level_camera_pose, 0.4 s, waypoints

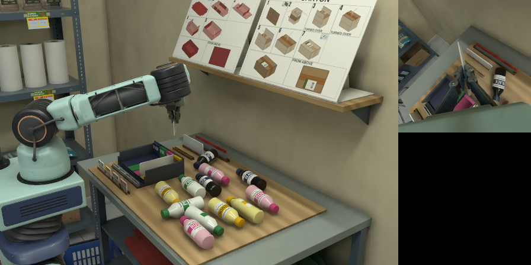R -100 539 1644, 3 78 62, 100 -2 -3, 3. Base. Camera 726, 0 34 94, 100 1 0
R475635661503578562600498497003 B500500500

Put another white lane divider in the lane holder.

R460634646531578554587500451000
